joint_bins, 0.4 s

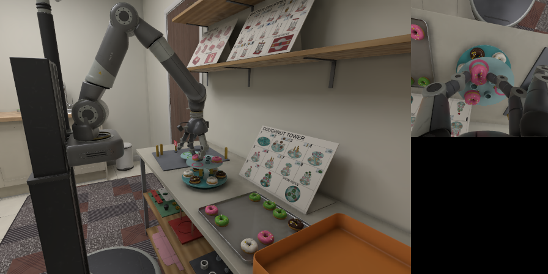R joints 12 19 -4 123 -9 44 -127, 479 -120 924, 0 0 -100, -12 99 0, 34, tips 0 -31 175, 30 120 162, 0 26 178, -30 121 160. Torso joints 741. Base. Camera 52 -991 1246, 46 85 -24, 88 -48 0

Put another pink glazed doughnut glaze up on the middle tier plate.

126 136 126 129 134 118 128 54 128 128 128 128 128 128 128 128 128 128 128 128 128 128 128 128
